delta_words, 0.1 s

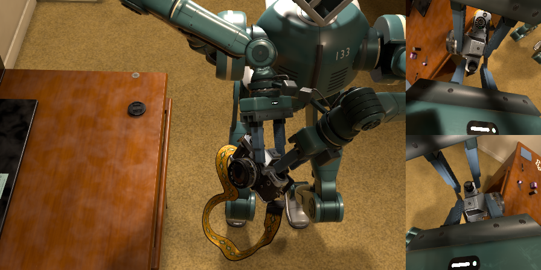R 150 859 633, 10 66 -75, -77 -42 -47, 50. L 181 852 604, -51 86 3, 76 44 47, 33. Camera 1923, 1 78 62, 100 -1 0

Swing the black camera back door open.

R up 2 away 1 tipaway 0 close 10 L right 11 down 3 near 17 tipaway 2 cw 1 tipleft 2
